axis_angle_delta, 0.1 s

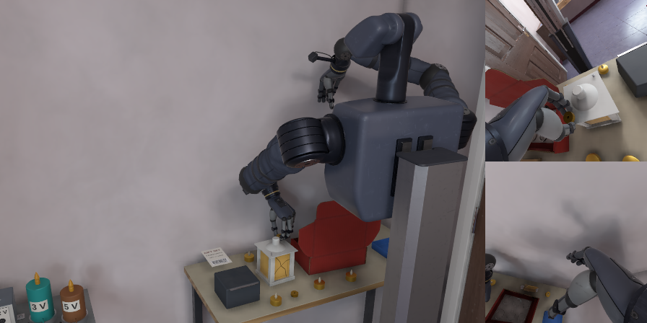R 551 -125 1378, 0 0 -100, 98 -20 0, 96, tips 15 -12 123, 21 106 124, 4 106 125, -13 107 122, -28 104 102. L 495 68 916, 0 1 -100, 94 34 0, 20, tips 15 -28 125, 24 -63 126, 7 -63 126, -10 -40 66, -21 -39 59. Camera -878 737 1721, 88 -34 -33, -36 -93 0

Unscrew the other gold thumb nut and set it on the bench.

right position: 0.0 0.1 0.0
left position: 0.0 0.1 0.0; rotation: 0.00 0.00 1.00 3.6; gripper: 0.4; thumb: 0.1 -1.0 -0.3; index: 0.0 0.3 -0.2; middle: 0.0 0.4 -0.3; ring: 0.0 0.0 -0.2; little: -0.1 0.0 -0.1
